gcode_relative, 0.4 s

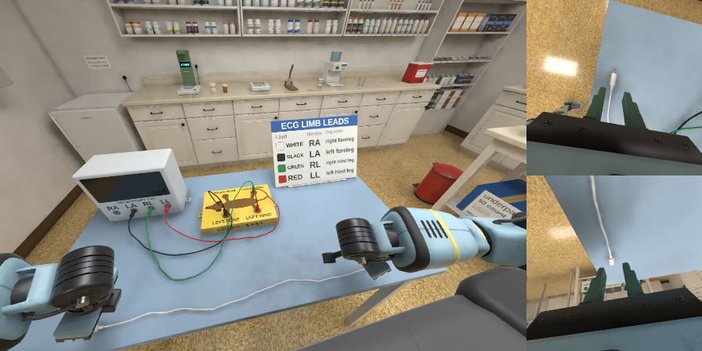R 321 -375 66, 6 -57 -82, 100 7 2, 30. L 354 328 72, 2 44 -90, 100 -8 -1, 30. Base. Camera 160 -20 572, 75 -18 -63, -24 -97 0

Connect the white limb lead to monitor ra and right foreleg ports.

T1 G91 G1 X-6.5 Y-10.3 Z-9.4 A-1.8 B0.8 C0.7 S30.2
T2 G91 G1 X-5.3 Y4.5 Z-9.5 A-0.1 B-0.2 C1.9 S30.3
